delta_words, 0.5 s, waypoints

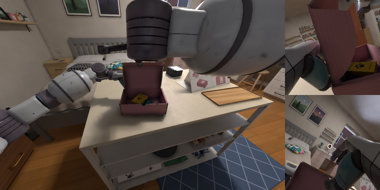R -11 96 444, 0 74 67, 0 -67 74, 55, tips 22 20 153, 29 96 154, 6 96 154. L -41 317 538, 59 80 -14, -81 56 -19, 13, tips 21 -41 153, 30 -75 154, 6 -74 154. Base. Head 4 34. Camera 1180, 0 56 83, 100 0 0

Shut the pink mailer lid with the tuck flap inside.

R up 14 away 56 tipnear 20 open 1t500500500i500500500 L right 0 tipaway 0 open 1t500499500i499500500m500500500 B500500500 E499500
